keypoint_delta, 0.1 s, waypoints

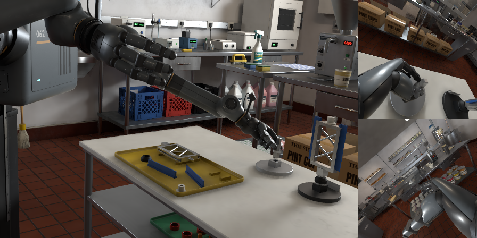R -19 81 758, 96 27 6, 6 4 -100, 96, tips 17 -13 122, 29 106 123, 6 107 125, -18 107 121. L 372 443 1450, 49 51 -71, -64 -33 -69, 3, tips 17 -32 123, 25 -59 124, 6 -45 64, -14 -43 57. Base. Camera 528, 2 25 97, 100 -7 0

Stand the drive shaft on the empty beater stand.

R499500500 L499502501502505505497500498t507475491i498523489m500500500r500500500 B500500500
